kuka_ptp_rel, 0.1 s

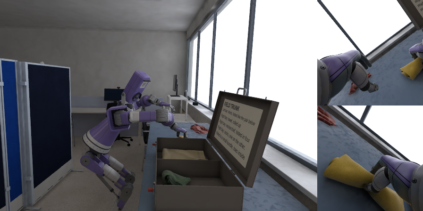R joints 135 22 -109 108 44 -73 99, 583 3 33, 18 0 -98, 98 1 18, 12, tips 14 25 125, 21 53 126, 4 52 127, -13 49 122. L joints 118 86 -57 140 63 -66 53, 481 247 221, 41 -6 -91, -90 12 -42, 60, tips 15 -10 124, 21 -84 125, 4 -84 125, -12 -84 122. Torso joints 286. Base. Camera 323 -1717 543, 3 99 -12, 100 -2 3

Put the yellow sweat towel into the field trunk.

R: PTP_REL {A1 0.61, A2 0.57, A3 0.37, A4 0.43, A5 0.58, A6 0.25, A7 -0.91}
R: GRIP(0.1)
L: GRIP(60.0)
